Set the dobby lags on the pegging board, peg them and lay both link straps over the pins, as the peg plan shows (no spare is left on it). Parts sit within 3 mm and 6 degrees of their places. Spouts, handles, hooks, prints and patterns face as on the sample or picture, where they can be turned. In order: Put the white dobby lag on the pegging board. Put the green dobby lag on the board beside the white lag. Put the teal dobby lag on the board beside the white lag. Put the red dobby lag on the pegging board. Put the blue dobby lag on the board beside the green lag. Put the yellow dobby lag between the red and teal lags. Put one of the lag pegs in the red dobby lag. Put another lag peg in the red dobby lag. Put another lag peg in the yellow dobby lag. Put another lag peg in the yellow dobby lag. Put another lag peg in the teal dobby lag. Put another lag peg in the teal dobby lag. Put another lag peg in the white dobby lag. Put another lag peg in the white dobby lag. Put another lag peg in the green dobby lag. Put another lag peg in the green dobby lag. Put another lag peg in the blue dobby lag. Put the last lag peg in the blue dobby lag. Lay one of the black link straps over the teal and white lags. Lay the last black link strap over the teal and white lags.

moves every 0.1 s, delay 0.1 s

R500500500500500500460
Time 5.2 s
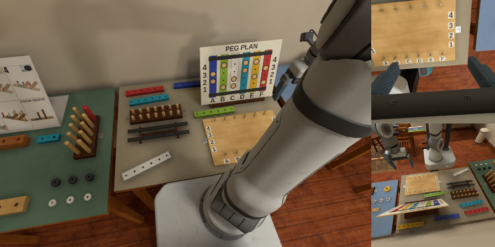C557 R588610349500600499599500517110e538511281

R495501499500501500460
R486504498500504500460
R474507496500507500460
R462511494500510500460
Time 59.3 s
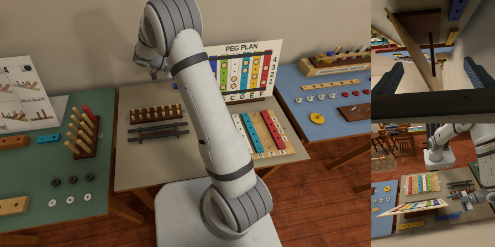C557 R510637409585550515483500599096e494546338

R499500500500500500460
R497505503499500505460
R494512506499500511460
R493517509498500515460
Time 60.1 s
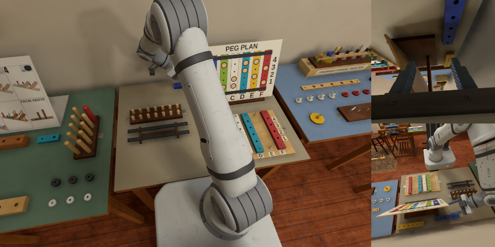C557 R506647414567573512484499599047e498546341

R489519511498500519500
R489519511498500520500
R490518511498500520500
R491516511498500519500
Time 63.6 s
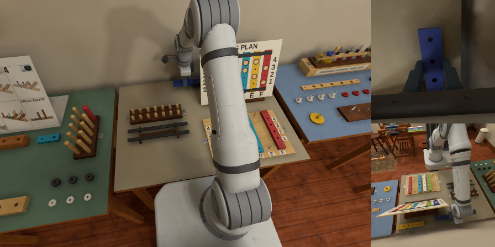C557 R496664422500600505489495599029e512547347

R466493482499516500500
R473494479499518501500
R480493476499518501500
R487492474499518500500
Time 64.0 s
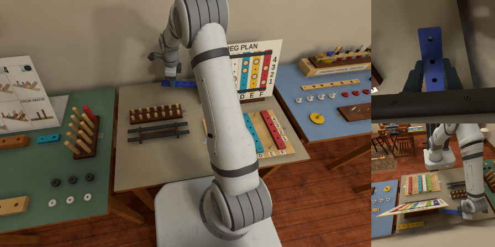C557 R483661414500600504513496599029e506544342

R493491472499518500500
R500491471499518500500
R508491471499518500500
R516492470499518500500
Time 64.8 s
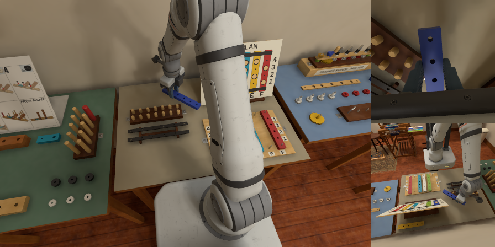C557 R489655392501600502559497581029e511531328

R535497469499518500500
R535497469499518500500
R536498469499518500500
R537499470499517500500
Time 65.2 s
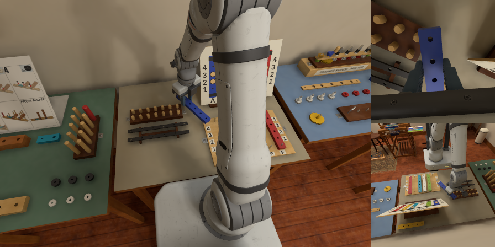C557 R506654377501600501580499560029e520522318

R537500470500517500500
R536501470500517500500
R536503470499517500500
R535506471499517500500
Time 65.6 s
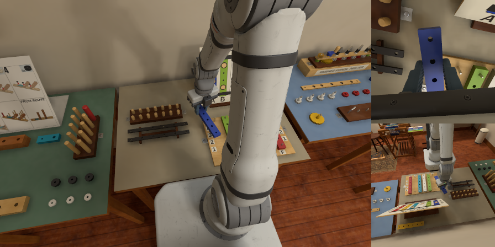C557 R521654364500600501592499539029e527518310

R534508472499516500500
R527509477500512500500
R519508485500508500500
R509505492500504499500
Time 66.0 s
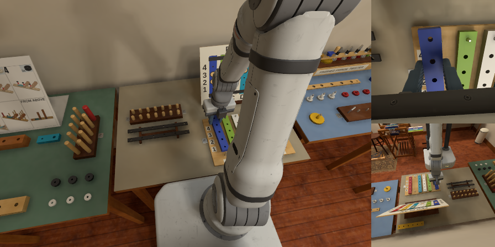C557 R532657354500600500598500521029e532517308

hold
R500499500
hold
hold
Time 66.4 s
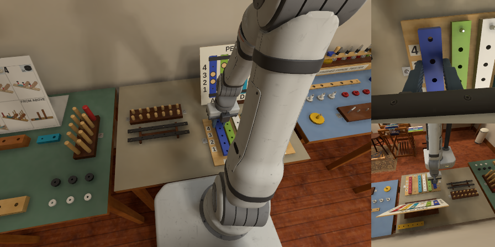C557 R535658352500600500599500517029e533517308

hold
R500501500
R501503501499500500500
R501504502
R501505501
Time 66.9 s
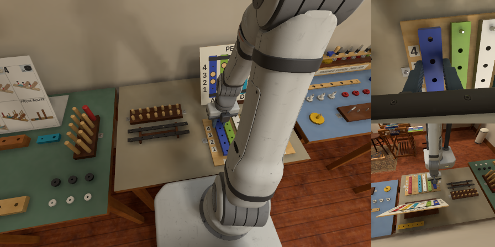C557 R535659353500600499599500517029e533518310

R500506500
R500506499
R500505499
R500505500
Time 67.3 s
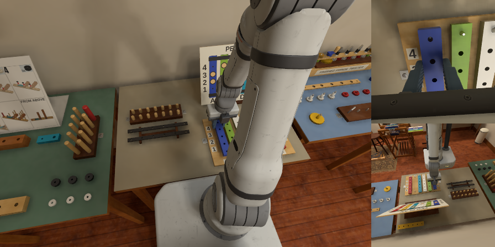C557 R535662353501600500599500517029e533519312

R500506500
R499506500
R500506499
R500505500
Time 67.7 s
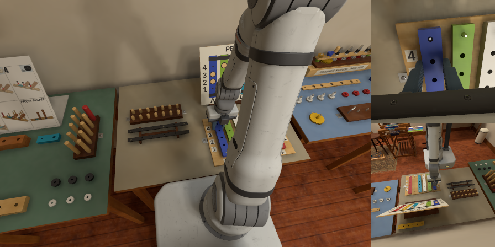C557 R535664353501600499599500517029e533520314

R500506500
R500506500
R500506500
hold
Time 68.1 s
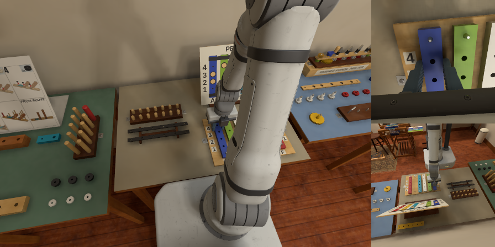C557 R535667353500600499599500517029e533522318

R500500500
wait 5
R500500500500500500510
R500500500500500500508
hold
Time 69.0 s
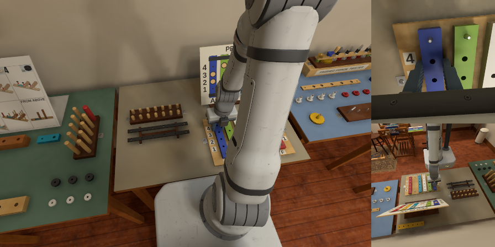C557 R535667353500600499599500517036e533522318

hold
hold
R500494500
R500486500500501501503
R499474500
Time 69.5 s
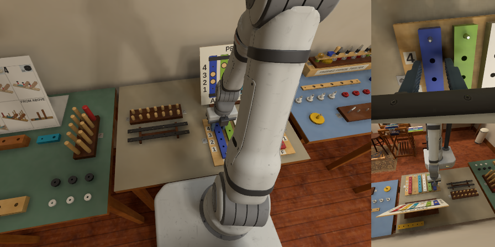C557 R535665353500600499599500517037e533521317

R500463499500500500500
R500464500
R500472499
R500485500
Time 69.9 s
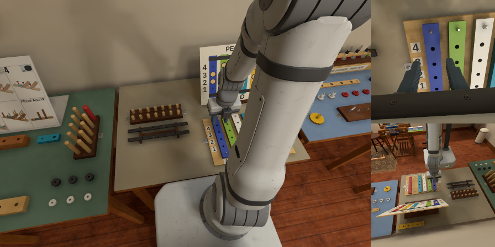C557 R535651353500600500599500517040e532515301

hold
hold
hold
hold
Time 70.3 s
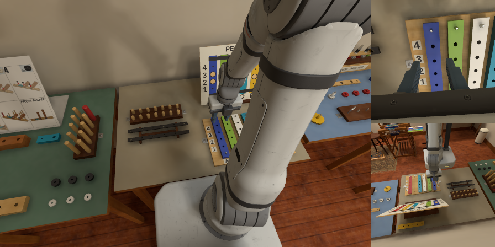C557 R535649353500600499599500517040e532514299

B499500503
B498500509
B497500518
B495500530
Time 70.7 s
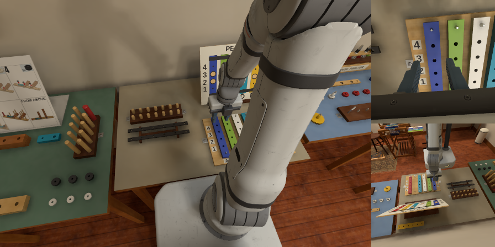C557 R535649353500600499599500517040e532515299

R499500500 B493500542
B492500553
B491500564
R499500500 B489500575
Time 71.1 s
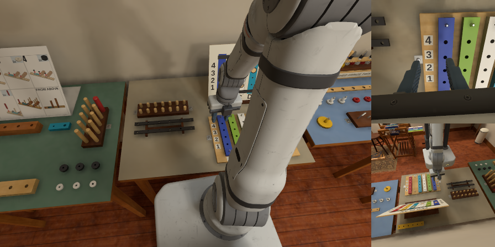C557 R535649353500600499599500517040e532515299

B488500584
B487501592
R499500501500499500500 B486501600
B484501609
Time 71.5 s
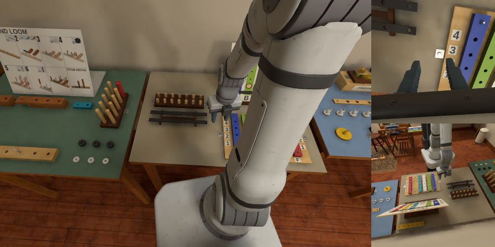C557 R535649353500600499599500517040e532515299

B485503616
B484502623
R500500499 B483501628
B484503630
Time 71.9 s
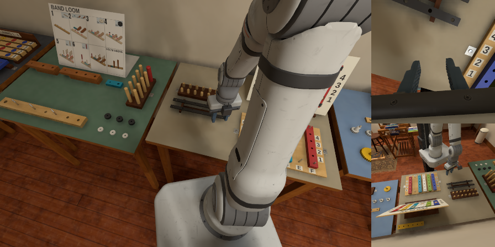C556 R534649353500600499598500517040e532515300

B484503632
B482502633
R502499499 B484504630
B485506629
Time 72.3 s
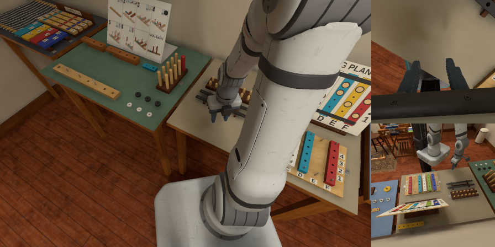C556 R534649353500600500598500517040e531515300

B484502626
B486504622
B489507613
R496502503 B487503600
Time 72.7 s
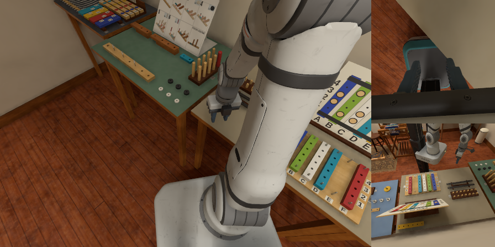C557 R535649352501600499598500517040e534514298

B487503592
B489506581
B488504574
R504499498 B490505567
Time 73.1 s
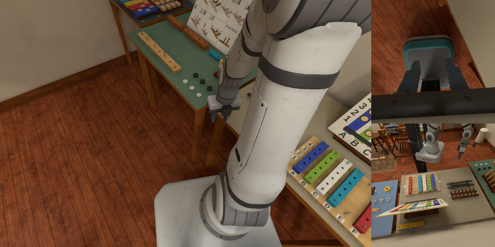C557 R534649353500600499598500517040e532515299

B492507556
R498501502 B493506545
B494506534
R501500500500501500500 B495507521
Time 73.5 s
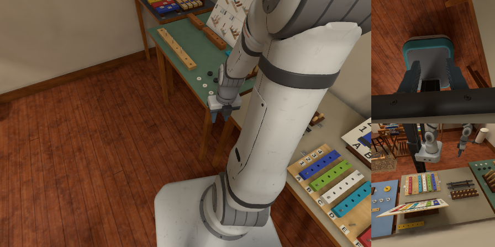C556 R534649353500600500598500517040e532515300

R499501501 B491507506
R502499499 B482507490
B471507472
B461506460
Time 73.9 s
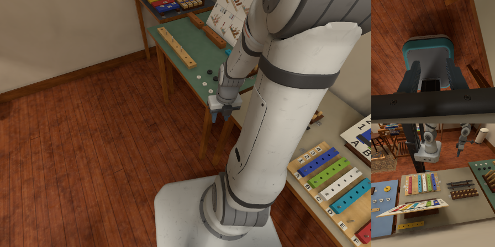C557 R535649353500600499599500517040e532515299

R501500500 B454506448
B448506435
R501500499 B445505425
B444505418
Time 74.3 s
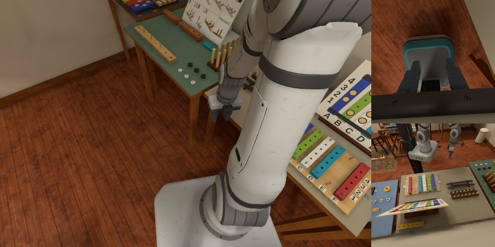C557 R535649353500600499599500517040e532515299

B445504417
B449504421
B456503426
B464504434
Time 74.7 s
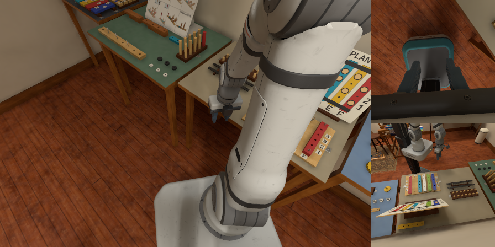C556 R535649353500600499599500517040e533515300

B472506453
B483506473
R499500502 B494505489
B500507493
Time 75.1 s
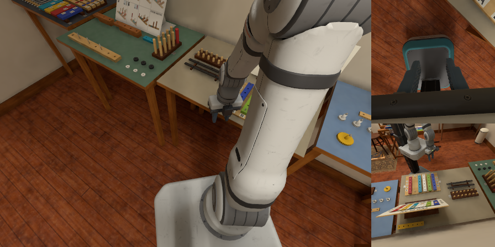C557 R535649353500600499599500517040e532515299

R498500500 B505507484
B509506469
B514506449
B517506431
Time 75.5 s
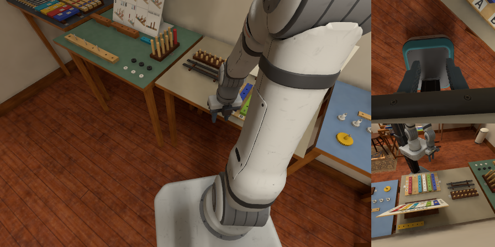C557 R535649353500600499599500517040e532515299

R501500500 B520505412
B523503395
R501500500 B526502382
R501500501 B527500372
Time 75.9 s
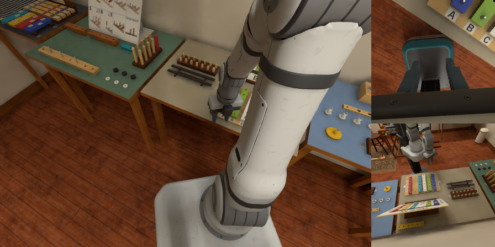C557 R535649353500600499599500517040e532515299

B528499366
R501500499500501500500 B529496365
B530495369
B527496375
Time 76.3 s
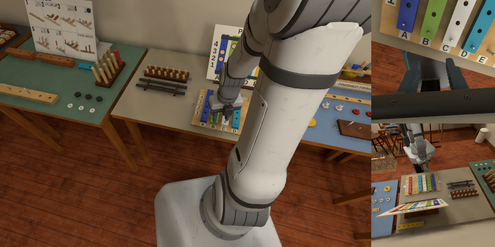C557 R535650352500600499599500516040e532515298

B526493383
B525490399
R501501502 B518493415
B516489434
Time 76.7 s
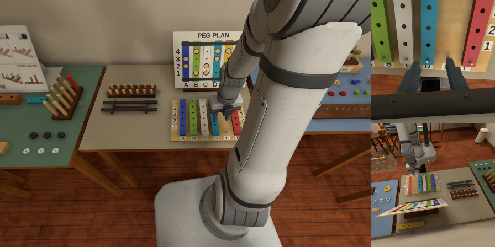C556 R536649353500600499599500516040e533515300

R500500501500499500500 B513486460
B508487474
B504486488
R499500499
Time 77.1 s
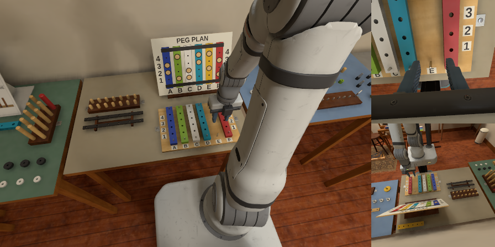C556 R535649353500600499599500517040e533514300

hold
hold
R500499500
hold
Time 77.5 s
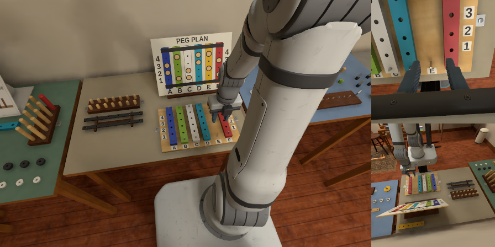C557 R535649353500600499599500517040e532515299

hold
hold
R505500508499504500500 B500500500
R510500516497508500500
R514501523495512501500
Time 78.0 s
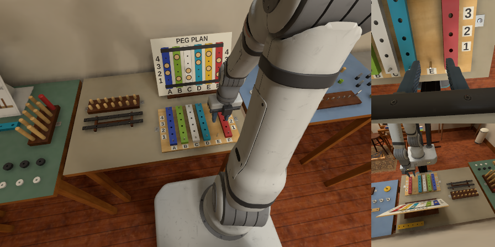C556 R536649355500600498599500513040e533515303

R516501527495514502500
R517501529495515502500
R517501530495515501500
R516501530495515502500
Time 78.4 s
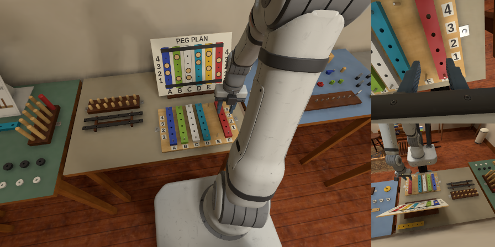C557 R543650366497600491600503493040e537520314

R517500529495515502500
R517500529495515503500
R516500530495515503500
R516501530495514503500
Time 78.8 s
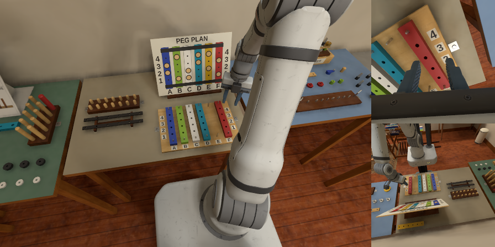C557 R550650378491598485596505471040e543526325

R516501530496514503500
R516501530496515503500
R516500531496515504500
R515500531497515504500
